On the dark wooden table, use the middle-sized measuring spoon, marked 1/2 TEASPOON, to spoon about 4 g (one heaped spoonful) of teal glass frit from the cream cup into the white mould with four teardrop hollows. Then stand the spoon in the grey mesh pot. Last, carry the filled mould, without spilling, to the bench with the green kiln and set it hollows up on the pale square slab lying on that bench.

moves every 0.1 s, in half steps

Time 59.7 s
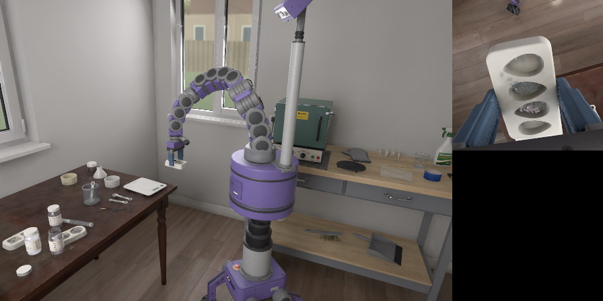C518 R441644633500600499450499414067e479535641

B455524436
B452525432
B451527429
B448529425
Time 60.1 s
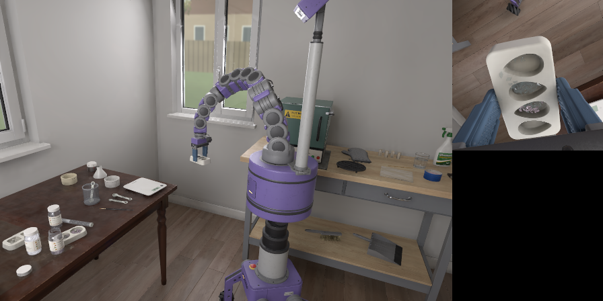C518 R474644652500600499433499426067e513535653

B446529423
B445530421
B444531420
B442532417
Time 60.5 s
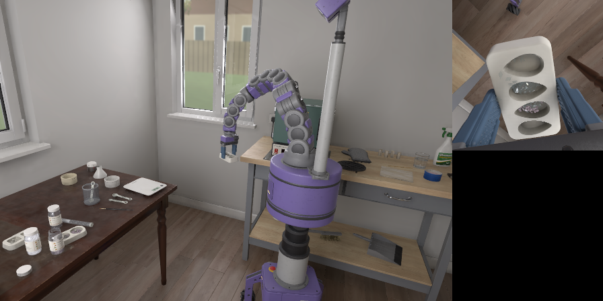C518 R516644666500600499417499444067e555535657

B442532416
B441533415
B441533415
B442532416
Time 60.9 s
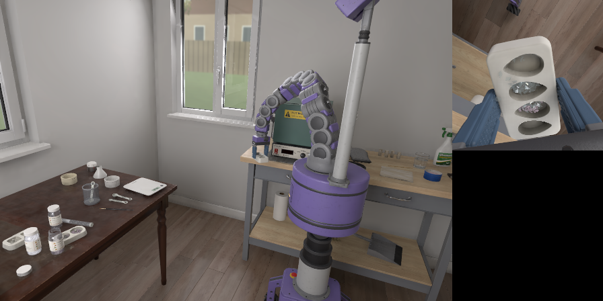C518 R564643669499600499406499467067e599535651

B442532416
B442532416
B443532418
B444531420
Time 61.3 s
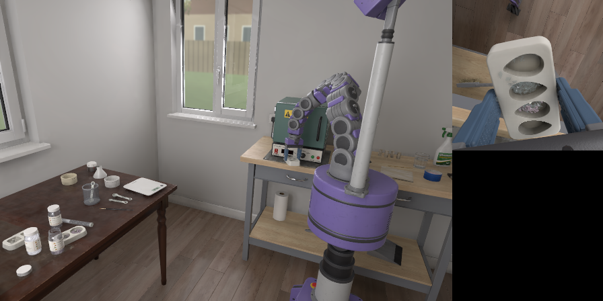C518 R611643660499600500400499492067e640535634

B446530422
B448528425
B449527426
B451526430
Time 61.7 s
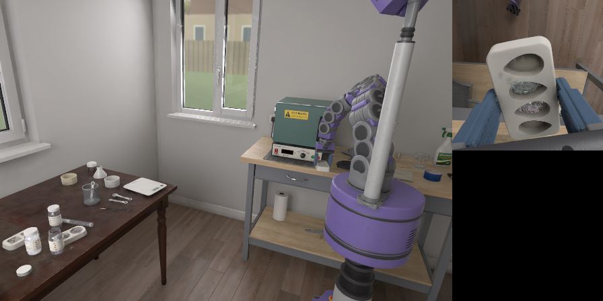C518 R650643642499600500401499516067e672535609

B453525434
B456523438
B459522441
B462520446
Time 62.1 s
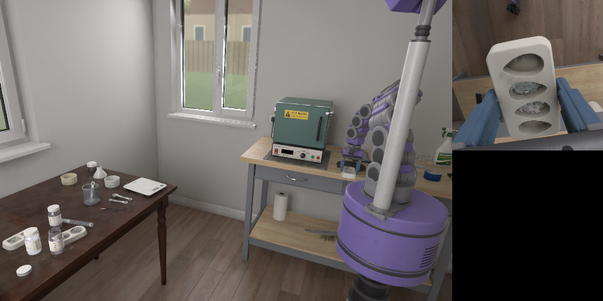C518 R676643622499600500405499533067e694535584

B465518450
B468516455
B472514460
B476512466
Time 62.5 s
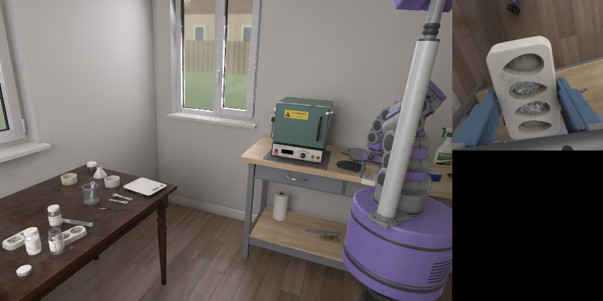C518 R696643600499600500412499547067e707535563

B479510471
B483508476
B487506482
B491505488
